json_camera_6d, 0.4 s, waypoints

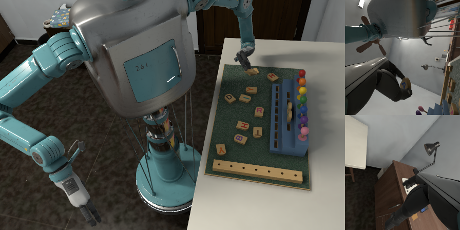R -258 280 914, 12 62 77, 52 62 -58, 96, tips 15 -12 123, 21 106 124, 4 106 125. L 340 -203 1323, 19 89 -40, 62 21 76, 19, tips 15 -23 124, 15 -69 125, 7 -45 63. Camera 1086, -12 -62 -77
{"right": {"position": [-0.258, 0.280, 0.914], "rotation": [0.843, -0.476, 0.251, 0.524, 0.621, -0.583], "gripper": 0.096, "thumb": [0.015, -0.012, 0.123], "index": [0.021, 0.106, 0.124], "middle": [0.004, 0.106, 0.125]}, "left": {"position": [0.340, -0.203, 1.323], "rotation": [-0.765, 0.394, 0.510, 0.615, 0.211, 0.759], "gripper": 0.019, "thumb": [0.015, -0.023, 0.124], "index": [0.015, -0.069, 0.125], "middle": [0.007, -0.045, 0.063]}}

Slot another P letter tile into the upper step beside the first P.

{"right": {"position": [-0.258, 0.280, 0.914], "rotation": [0.842, -0.477, 0.252, 0.525, 0.620, -0.583], "gripper": 0.096, "thumb": [0.015, -0.012, 0.123], "index": [0.021, 0.106, 0.124], "middle": [0.004, 0.106, 0.125]}, "left": {"position": [0.365, -0.195, 1.291], "rotation": [-0.889, 0.453, -0.067, 0.190, 0.496, 0.847], "gripper": 0.004, "thumb": [0.016, -0.036, 0.121], "index": [0.017, -0.057, 0.122], "middle": [0.007, -0.045, 0.063]}}
